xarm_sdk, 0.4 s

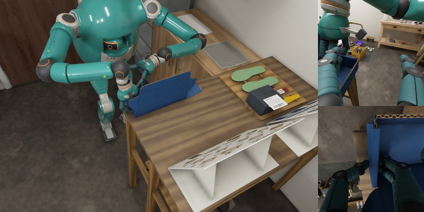R 568 -110 885, 11 15 -98, -3 99 15, 4, tips 0 -10 142, 12 11 144, -12 11 144. L 445 -76 960, 22 -96 -17, -97 -22 3, 126, tips 0 75 146, 12 -74 147, -12 -74 147. Base. Camera 1222 -403 1716, -56 37 -74, 49 87 7
right.set_servo_cartesian([567.6, -109.5, 885.0, 171.3, 6.6, -179.4])
right.set_gripper_position(25)
right.move_thumb(0.0, -9.8, 142.3)
right.move_index(11.5, 11.2, 143.6)
right.move_middle(-11.5, 10.7, 144.2)
left.set_servo_cartesian([444.5, -75.7, 960.2, 169.2, -79.8, -66.4])
left.set_gripper_position(850)
left.move_thumb(0.0, 75.0, 145.7)
left.move_index(11.5, -74.3, 146.8)
left.move_middle(-11.5, -74.2, 146.7)
base.move(0.0, 0.0, 0.0)

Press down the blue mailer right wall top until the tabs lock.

right.set_servo_cartesian([567.7, -109.9, 885.2, 171.2, 6.6, -179.4])
right.set_gripper_position(4)
right.move_thumb(0.0, 6.1, 133.4)
right.move_index(11.5, -1.9, 138.6)
right.move_middle(-11.5, -6.4, 136.1)
left.set_servo_cartesian([452.9, -115.4, 935.6, 169.8, -79.6, -66.7])
left.move_thumb(0.0, 74.6, 145.7)
left.move_index(11.5, -73.8, 146.8)
left.move_middle(-11.5, -73.5, 146.6)
base.move(0.0, -0.1, 0.0)
